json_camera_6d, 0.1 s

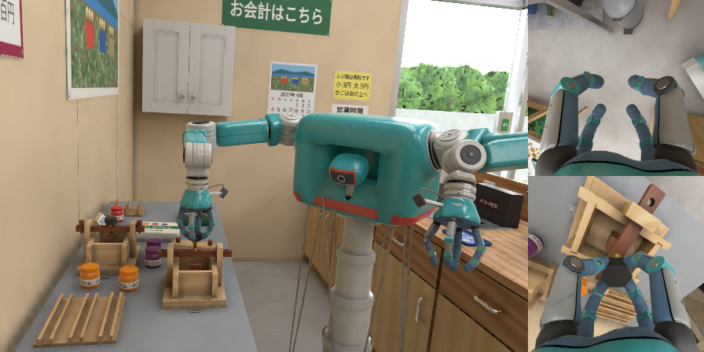R -185 157 1191, -6 98 18, -9 17 -98, 28, tips 0 -20 122, 21 0 122, 0 21 123, -20 0 123. L 365 169 862, -21 95 -22, -84 -6 54, 44, tips 0 29 123, 29 0 123, 0 -29 123, -29 0 123. Base. Camera 1332, 6 -98 -19
{"right": {"position": [-0.185, 0.157, 1.191], "rotation": [0.994, 0.072, -0.080, -0.091, 0.170, -0.981], "gripper": 0.028, "thumb": [0.000, -0.020, 0.122], "index": [0.021, 0.000, 0.122], "middle": [0.000, 0.021, 0.123], "ring": [-0.020, 0.000, 0.123]}, "left": {"position": [0.365, 0.169, 0.862], "rotation": [-0.503, -0.296, -0.812, -0.838, -0.061, 0.542], "gripper": 0.044, "thumb": [0.000, 0.029, 0.123], "index": [0.029, 0.000, 0.123], "middle": [0.000, -0.029, 0.123], "ring": [-0.029, 0.000, 0.123]}, "base": [0.000, 0.000, 0.000]}

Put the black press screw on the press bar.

{"right": {"position": [-0.185, 0.160, 1.193], "rotation": [0.994, 0.072, -0.080, -0.091, 0.169, -0.981], "gripper": 0.013, "thumb": [0.000, 0.002, 0.109], "index": [-0.011, 0.000, 0.101], "middle": [0.001, -0.011, 0.101], "ring": [0.012, 0.000, 0.101]}, "left": {"position": [0.364, 0.169, 0.862], "rotation": [-0.503, -0.297, -0.812, -0.838, -0.061, 0.542], "gripper": 0.045, "thumb": [0.000, 0.029, 0.123], "index": [0.029, 0.000, 0.123], "middle": [0.000, -0.029, 0.123], "ring": [-0.030, 0.000, 0.123]}, "base": [0.000, 0.000, 0.000]}
